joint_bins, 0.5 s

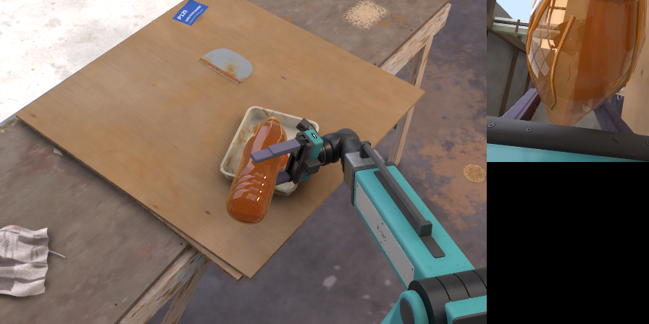R joints 38 70 57 95 -111 163, 567 -85 183, 33 93 19, 6 18 -98, 88. Torso joints 659. Camera 7 641 1343, 40 -49 -77, -76 -65 2

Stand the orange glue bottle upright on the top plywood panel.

129 137 124 106 131 105 169 128
